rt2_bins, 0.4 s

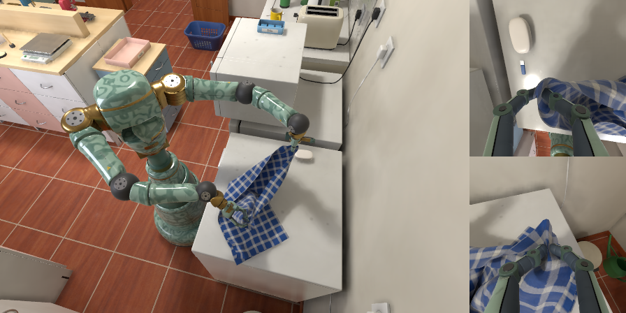R 555 164 1010, 70 43 -57, 52 -85 0, 0, tips 0 -5 96, 0 6 96. L 410 472 1033, -8 15 -99, 64 -75 -17, 0, tips 0 -2 94, 0 -11 96. Camera 770 20 1784, -49 26 -83, 51 86 -3

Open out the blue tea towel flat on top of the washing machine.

0 128 128 156 128 128 128 255 128 128 128 128 128 128 128 128 156 128 128 128 255 128 128 128 128 128 128
